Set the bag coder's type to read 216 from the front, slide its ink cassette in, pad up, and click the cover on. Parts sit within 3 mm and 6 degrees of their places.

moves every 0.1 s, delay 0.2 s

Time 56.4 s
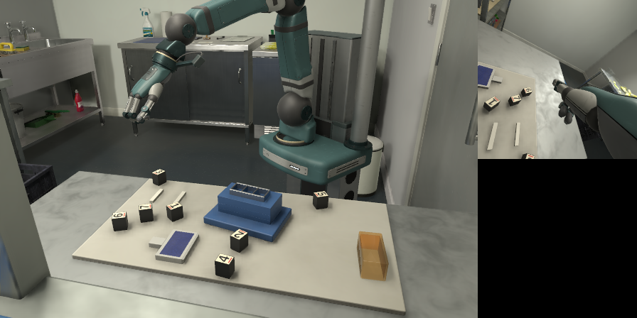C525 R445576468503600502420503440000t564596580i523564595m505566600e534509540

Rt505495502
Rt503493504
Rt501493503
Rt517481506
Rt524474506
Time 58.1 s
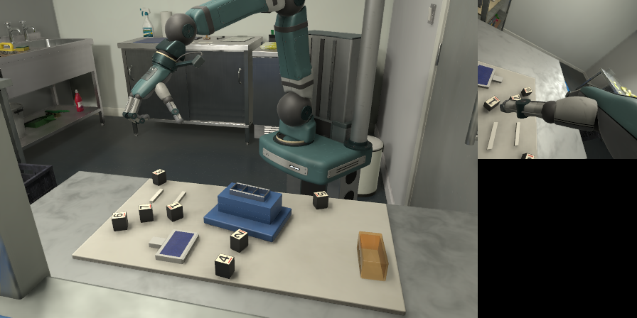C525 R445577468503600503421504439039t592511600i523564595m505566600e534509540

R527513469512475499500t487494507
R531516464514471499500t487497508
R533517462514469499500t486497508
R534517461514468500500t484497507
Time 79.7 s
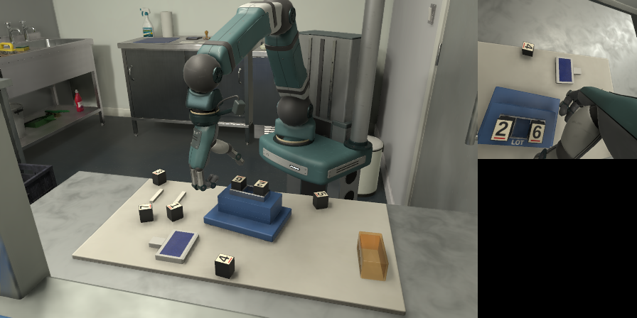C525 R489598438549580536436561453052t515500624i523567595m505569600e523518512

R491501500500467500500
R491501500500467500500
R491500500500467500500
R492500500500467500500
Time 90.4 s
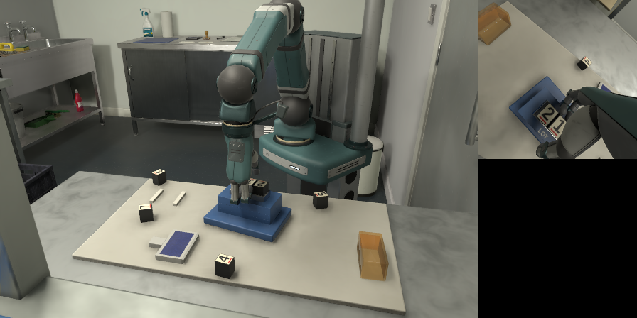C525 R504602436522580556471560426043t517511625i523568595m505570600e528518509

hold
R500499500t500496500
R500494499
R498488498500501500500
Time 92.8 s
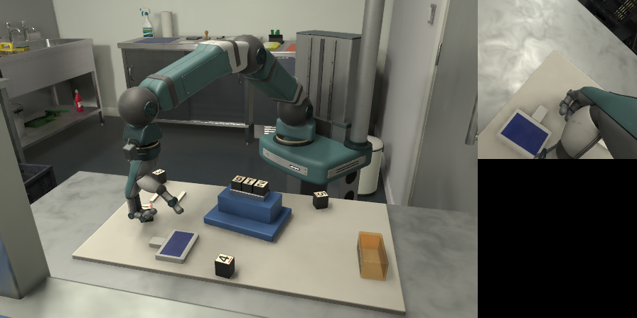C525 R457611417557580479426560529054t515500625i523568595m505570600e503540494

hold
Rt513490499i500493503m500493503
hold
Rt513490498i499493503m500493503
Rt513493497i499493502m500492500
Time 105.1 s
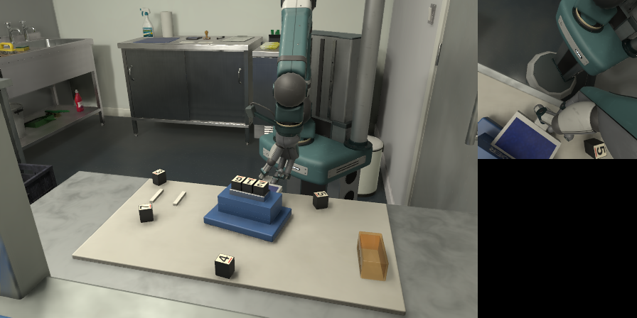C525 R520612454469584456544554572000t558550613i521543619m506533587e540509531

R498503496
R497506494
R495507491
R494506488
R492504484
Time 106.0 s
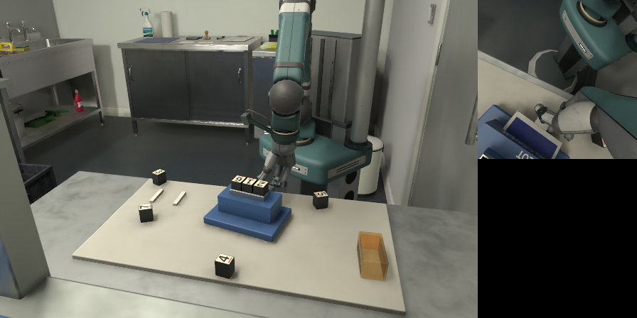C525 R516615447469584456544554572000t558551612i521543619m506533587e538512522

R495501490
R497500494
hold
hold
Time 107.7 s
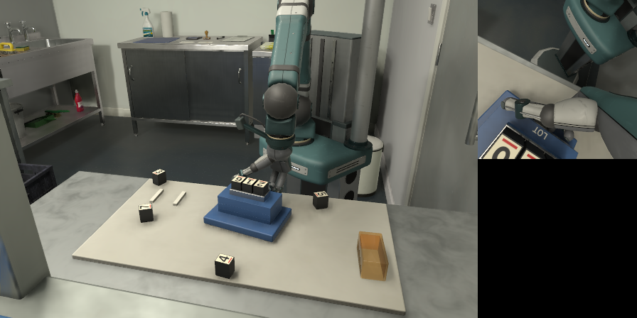C525 R513615442469584456544554571010t593514599i520544618m506533587e537513518

R501497499i499499499
R503492498500499500500t499500501i500499499
R503482499i501499498
R502473502i501499498
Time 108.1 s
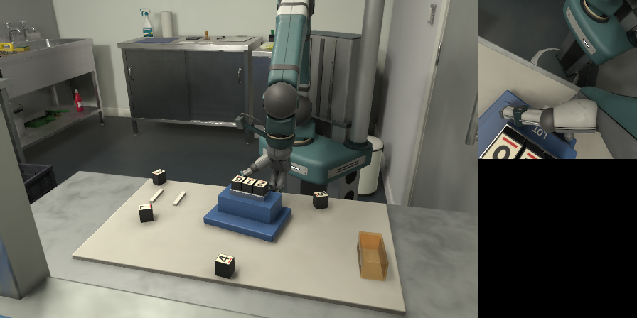C525 R514614442469584456544554572014t588509602i519543618m506533587e537513519

R502469504
R502470505500499500500i500501500
R502477504i500501501
R501486503
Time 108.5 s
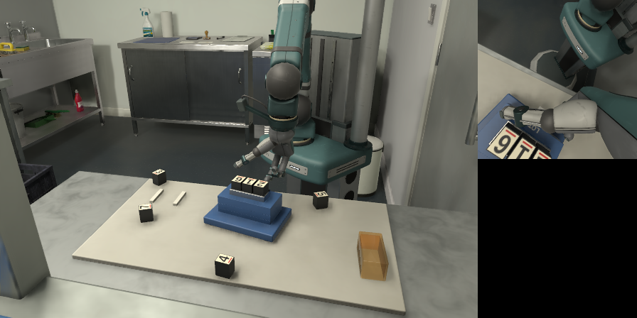C525 R515603442469584455543554572013t588510603i520542616m506533587e538511523

R500494501i500500501
R500498500i500500501
hold
hold
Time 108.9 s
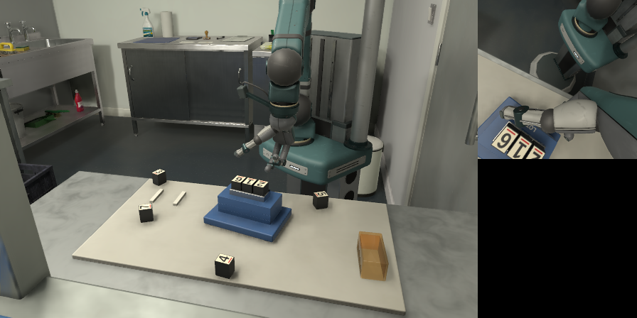C525 R515598443470584455543554572014t588510603i520543618m506533587e539510527

Rt503542491i502519497m499523517
Rt487577480i503537487m499546524
Rt479576478
hold
Rt485518494m500510502
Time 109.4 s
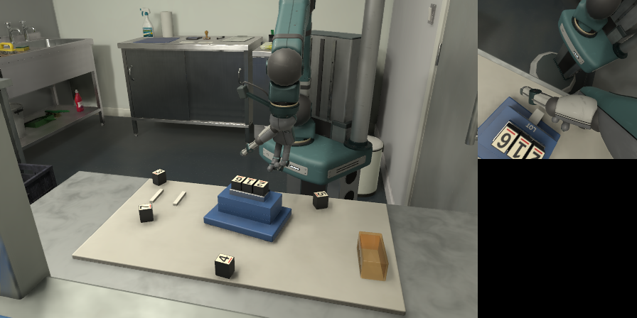C525 R515598443470584455543554572000t589561591i523567611m505563607e539510527

Rt490508498m500507500
hold
hold
hold
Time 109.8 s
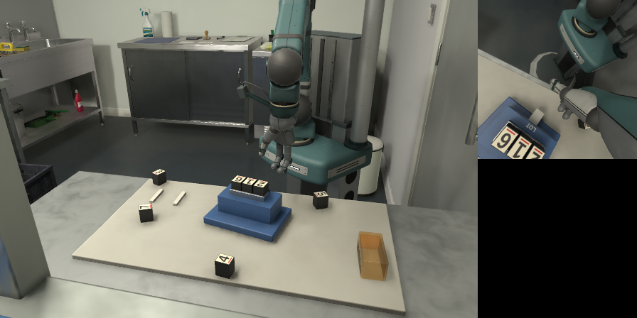C525 R515598443470584455543554572000t568593580i523580605m504582611e539510527

R503500497500502500500t499501500i500494495m500494495
R506501493500504500500t498501500i500493495m500493495
R512501487500507501500t497502499i499493496m500493496
R517501482500510501500t496502499i499494497m500493497
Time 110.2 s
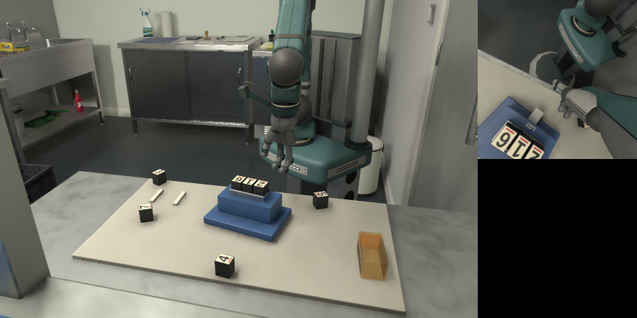C525 R516598443469584456544554571000t565595580i523577602m505580608e539510527

R523502475499513502500t495502499i499494497m500493496
R526503471498516502500t502499500i500498500m500497500
R524502473499515502500
R520501478499513501500
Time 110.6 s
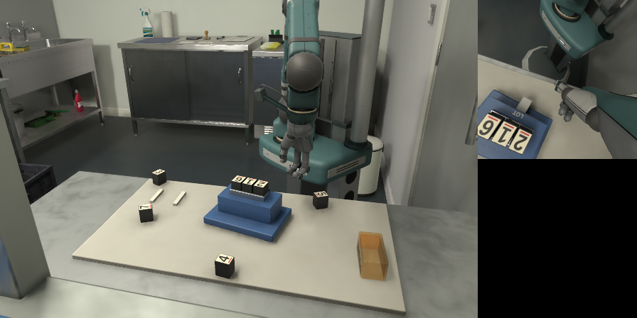C525 R525599432458583462556556561000t560597579i522569598m505571603e541513517

R513501485499509501500
R508501491499506500500
R503500496
hold
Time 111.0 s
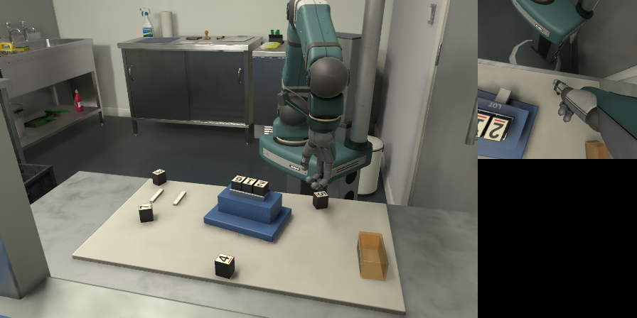C525 R532599426452582468564557552000t564596580i523570600m504572605e542516510

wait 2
R500500500
R500500500500500500500t504491505
Rt502493503
Rt510488505
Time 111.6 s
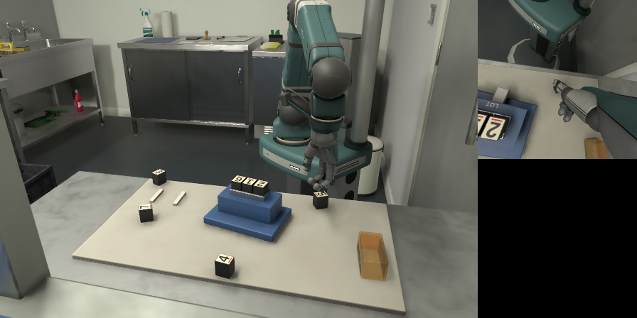C525 R532599425452582468564557551000t564596580i523570600m504572605e542516510

Rt524474506
Rt524474506
Rt520471504
Rt509476505
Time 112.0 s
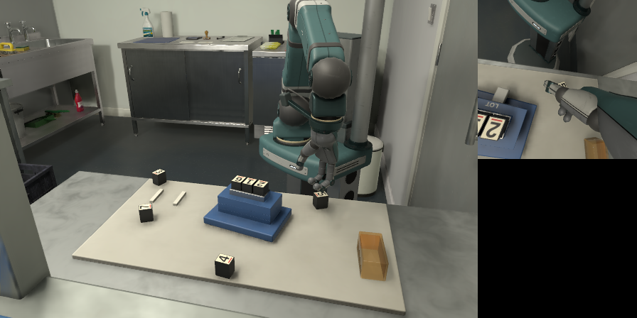C525 R532599425452582468564557551000t585571588i523570600m504572605e542516510

Rt504479506
Rt503480504
Rt503479503
Rt502477502
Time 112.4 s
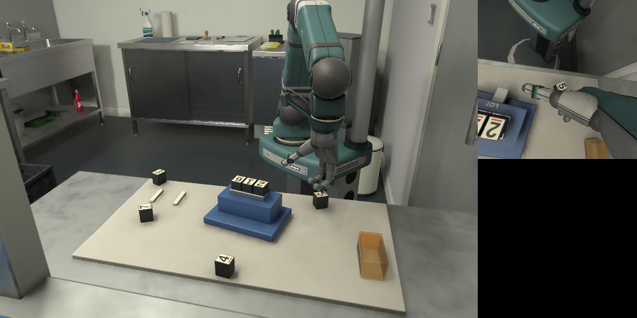C525 R532599425452582468564557551012t594544594i523570600m504572605e542516510

Rt501476502
Rt497476503
R502500499500501500500t495476502
R504500496500502500500t492478503
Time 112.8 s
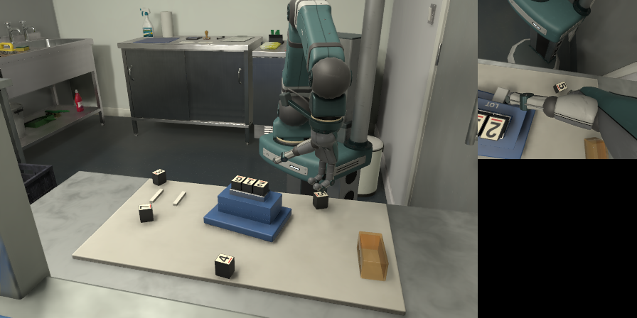C525 R532599425452582468564557551036t596520597i523570600m504572605e542516510

R508501491499505500500t491484505
R513501485499510501500t492491505
R519501479499514501500t491495506
R525502472499518501500t489497507
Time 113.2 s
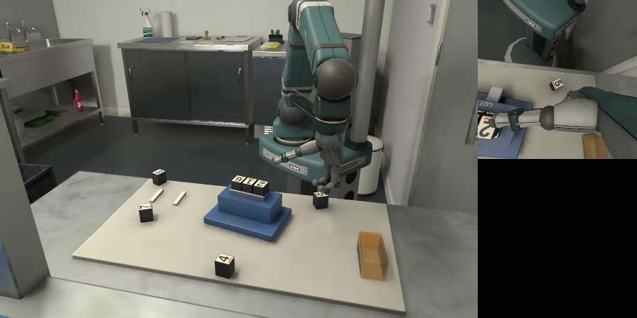C525 R535599422449581472568558545062t585494602i523570600m504572605e544518506

R530503465498523501500t488497507
R535503460498527501500t487498507
R535503460497527501500t486498507
R532503463497526500500t485498506
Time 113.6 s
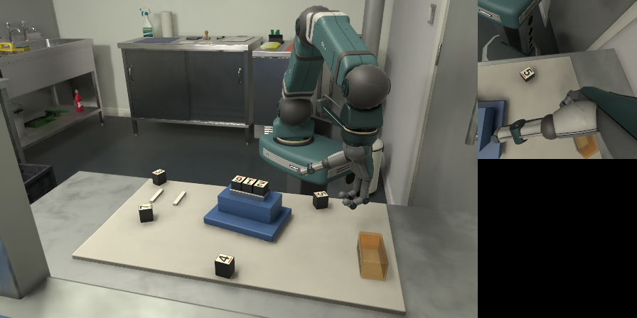C525 R548600408441580489578560520065t572491611i523570600m504572605e548528492

R527502468498522500500t485498506
R521503474498518500500t485499505
R514506483499512500500t484499505
R506508492499506500500t484500504
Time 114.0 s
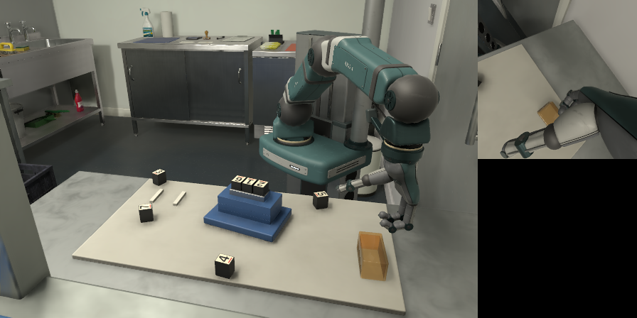C525 R559601396440580505580560495067t555489618i523570600m504572605e553540481

R502508497499502500500t484500503
Rt485501502
Rt485501502
R500500500500500500500t484501501
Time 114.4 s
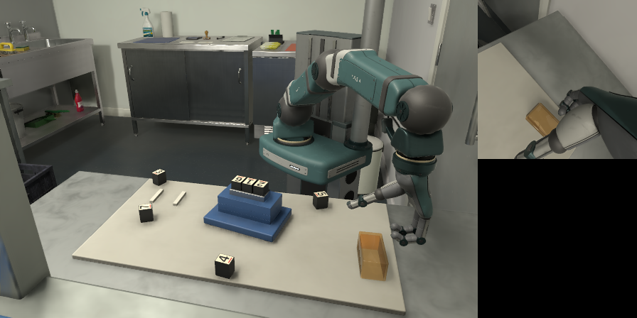C525 R561604393441580510579560487067t535489623i523570600m504572605e555547476

Rt487501500
hold
R500502500
R499506500t499500500
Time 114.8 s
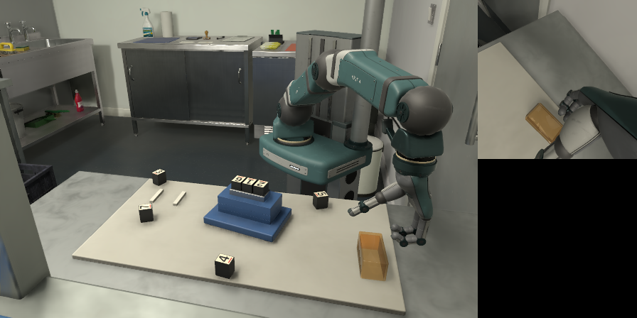C525 R562604393441580510579560487066t517490624i523570600m504572605e555548476

R499513500t499501501
R499520501
R499523501t500501500
R499522500t500499500
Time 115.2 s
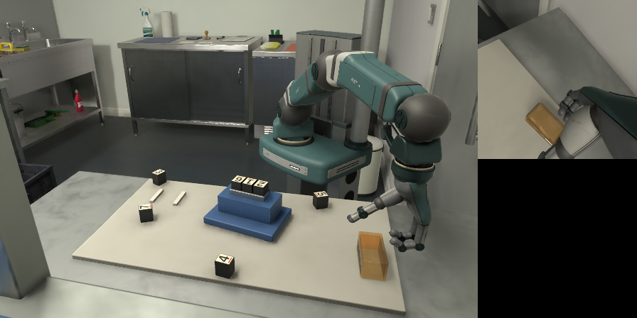C525 R561610393441580510579560487065t515491624i523570600m504572605e555548476

R499517500
R497511501t500499500
R497505501
R498502500500501500500
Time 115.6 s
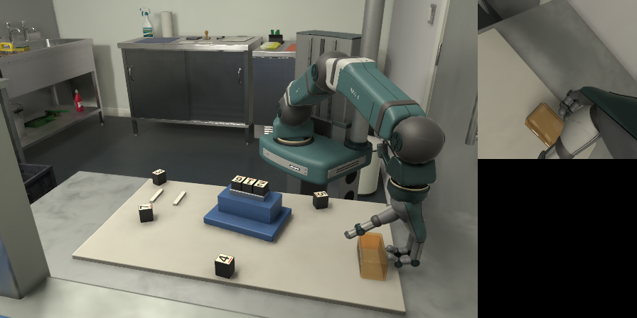C525 R561617393441580510579560487066t515490624i523570600m504572605e555548475

hold
hold
hold
Rt498499499
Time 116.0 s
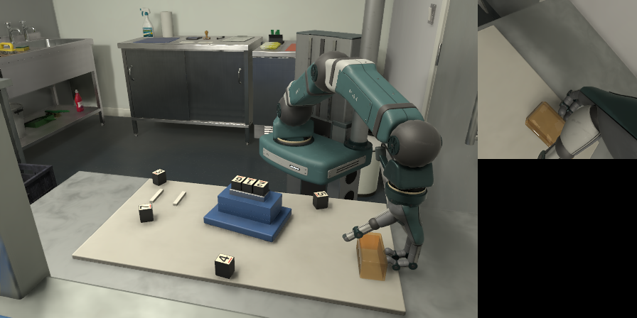C525 R560618393441580511579560486066t515490624i523570600m504572605e554548475

Rt496510502
Rt495512502
Rt496513502
Rt498513501
Rt500512501
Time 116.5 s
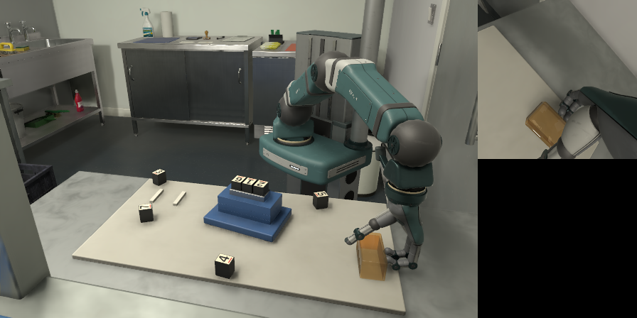C525 R560618393441580511579560486057t511499625i523570600m504572605e554548475

Rt501512501
Rt502511500
Rt502512500
Rt502512499
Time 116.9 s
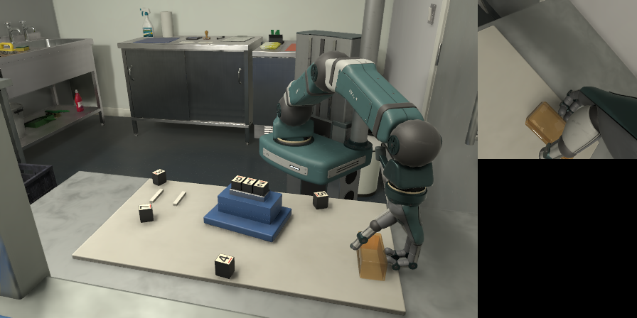C525 R560618393441580511579560486043t510512627i523570600m504572605e554548475

Rt502512499
Rt501512499
R500500501
R500495501
R500487500
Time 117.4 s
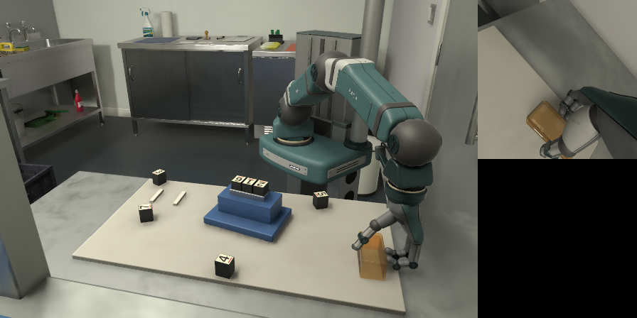C525 R560617393441580510579560486041t512516626i523571600m504574605e554548475

R498474501500501500500
R494465504500504500500
R484465511500514500500
R473469518500524500500
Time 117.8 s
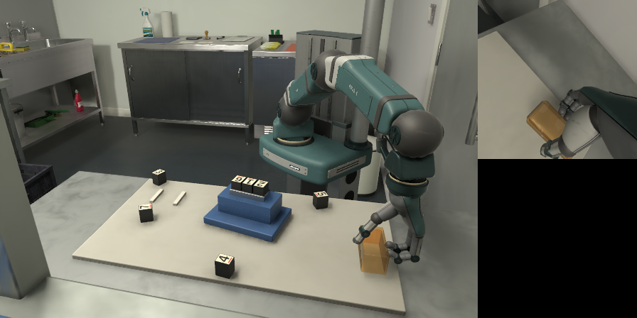C525 R560612393441580511579560486041t511517626i523572600m504575606e554547476

R465478522500529500500
R462485524500531500500
R462488524500532500500
R463488524500533500500
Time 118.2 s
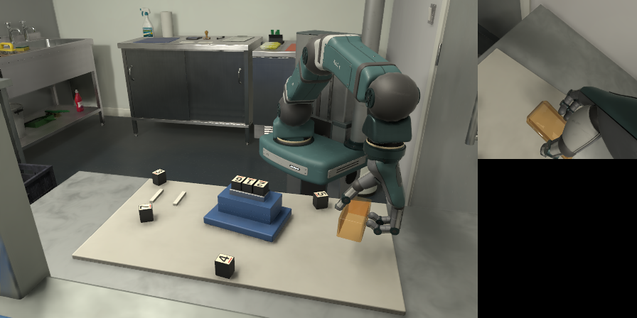C525 R550599401447580528571560463041t511517626i523572600m504575606e548538482

R463489524500532500500
R463490524500532500500
R463489524500532500500
R463489524500532500500
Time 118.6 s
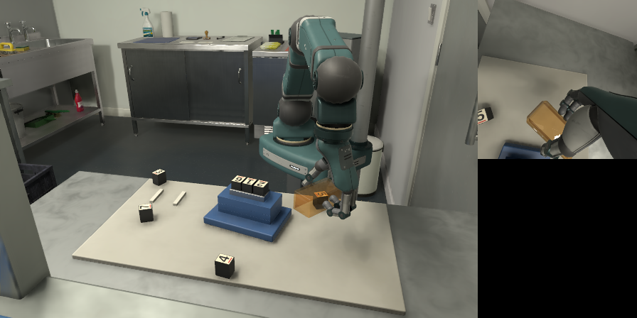C525 R535594412465580549546560434041t511517626i523572600m504575606e541528492

R464489524500532500500
R464489525500532500500
R464489525500532500500
R465492524501531500500
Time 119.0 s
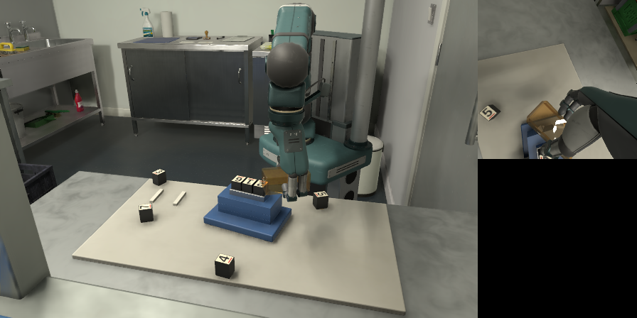C525 R518589424496580560505560420041t511517626i523572600m504575606e533521503

R470500520501527500500
R477509516500521500500
R487514509500512500500
R495513504
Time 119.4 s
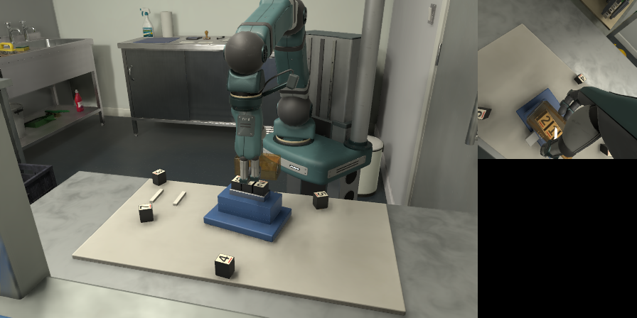C525 R506587432519580557475560424041t511517626i523572600m504575606e530518509

R500508500
R500502500
hold
hold
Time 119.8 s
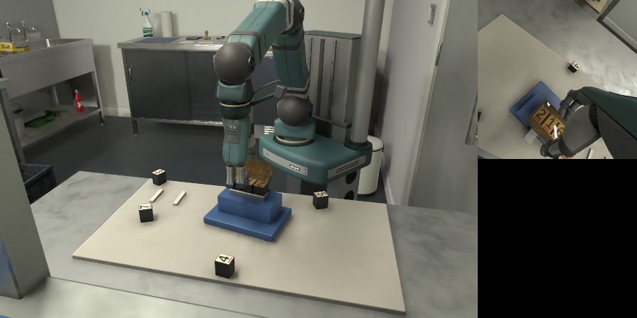C525 R503592435525580555466560428041t511517626i523572600m504575606e528518510

R501505500499500501500
R501509501498500501500
R500513501498500501500
R500515500
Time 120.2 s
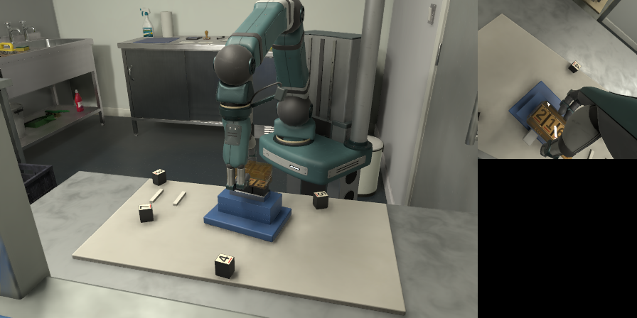C525 R503594435525581553466559427041t511517626i523572600m504575606e529517511

R500513500
R500510500
R500508500
R500507500
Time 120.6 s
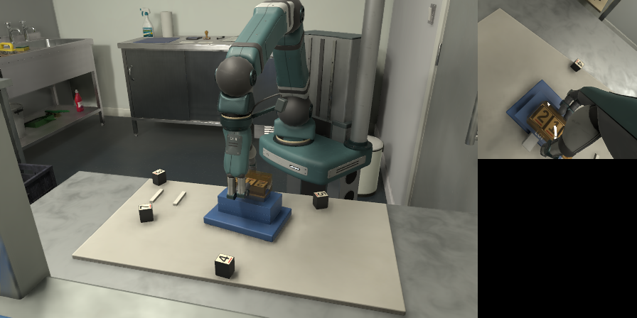C525 R503599435524581553466558426041t511517626i523572600m504575606e529518510

hold
hold
hold
Rt502494499i500499500m500499500
Rt504490500i500499500m500499500
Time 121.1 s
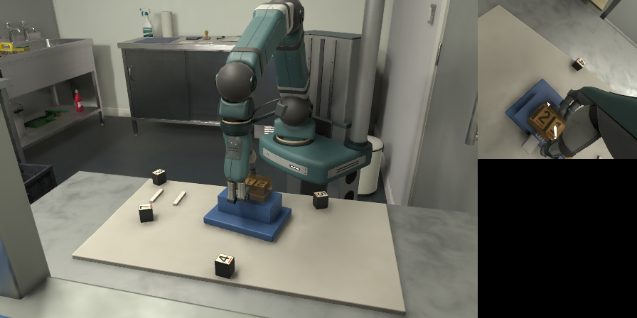C525 R503601435524581553466558426041t511517626i523572600m504575606e528518510

Rt503487500i500499500m500501500
Rt503487499i500501500m500501500
Rt502487498i500501500
Rt501488498
